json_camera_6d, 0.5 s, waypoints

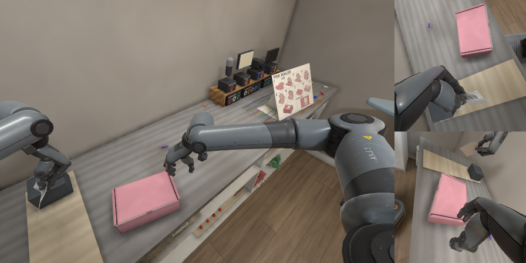R -59 148 635, 15 74 65, -99 10 12, 51, tips 17 13 123, 27 81 125, 6 81 125, -16 81 121. L -457 162 508, -39 92 7, -43 -11 -90, 0, tips 17 -38 123, 24 -48 124, 6 -47 123, -13 -48 121. Base. Camera 1473, 0 -76 -65
{"right": {"position": [-0.059, 0.148, 0.635], "rotation": [-0.017, 0.663, -0.748, -0.988, 0.105, 0.115], "gripper": 0.051, "thumb": [0.017, 0.013, 0.123], "index": [0.027, 0.081, 0.125], "middle": [0.006, 0.081, 0.125], "ring": [-0.016, 0.081, 0.121]}, "left": {"position": [-0.457, 0.162, 0.508], "rotation": [0.816, 0.379, -0.437, -0.427, -0.114, -0.897], "gripper": 0.000, "thumb": [0.017, -0.038, 0.123], "index": [0.024, -0.048, 0.124], "middle": [0.006, -0.047, 0.123], "ring": [-0.013, -0.048, 0.121]}, "base": [0.000, 0.000, 0.000]}

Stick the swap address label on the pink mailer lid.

{"right": {"position": [-0.079, 0.137, 0.654], "rotation": [0.319, 0.588, -0.743, -0.912, 0.405, -0.071], "gripper": 0.051, "thumb": [0.017, 0.013, 0.123], "index": [0.027, 0.080, 0.125], "middle": [0.006, 0.081, 0.125], "ring": [-0.016, 0.082, 0.121]}, "left": {"position": [-0.364, 0.157, 0.524], "rotation": [0.260, 0.631, -0.731, -0.708, -0.390, -0.589], "gripper": 0.001, "thumb": [0.020, -0.050, 0.119], "index": [0.023, -0.042, 0.121], "middle": [0.006, -0.044, 0.121], "ring": [-0.013, -0.048, 0.121]}, "base": [0.000, 0.000, -0.001]}
